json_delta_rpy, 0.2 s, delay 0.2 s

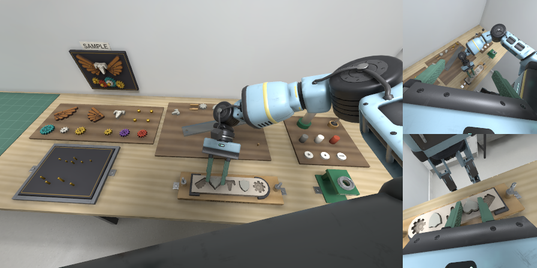R 369 -99 56, -76 35 -55, 42 91 0, 36. L 401 59 528, 27 -72 -64, -94 -35 0, 110. Base. Head -11 51. Camera 176 -15 534, 62 -12 -78, -20 -98 0

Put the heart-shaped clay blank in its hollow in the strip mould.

{"right": {"position": {"x": -0.1, "y": -0.2, "z": -3.2}, "grip": 0.30}}
